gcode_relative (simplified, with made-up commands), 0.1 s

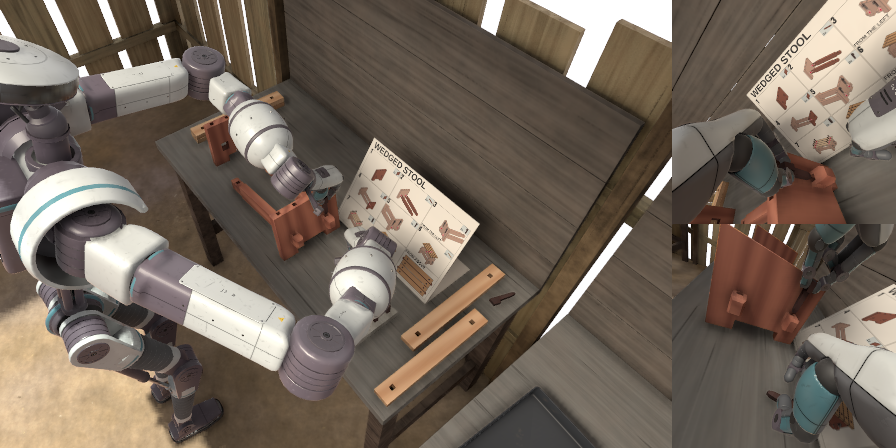R 618 -305 39, -1 0 -100, 44 90 0, 12, tips 24 36 134, 26 81 136, 9 54 93. L 626 -146 179, 6 25 -97, -99 -11 -9, 0, tips 23 -45 153, 26 -71 155, 9 -56 79. Base. Camera 53 -946 1323, 37 48 -79, 79 -61 0

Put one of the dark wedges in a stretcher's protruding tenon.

T1 G91 G1 X0.0 Y0.0 Z0.0 A0.0 B0.0 C0.0 S11.7
T2 G91 G1 X0.4 Y-0.2 Z-3.5 A0.1 B-0.4 C-0.7 S0.0
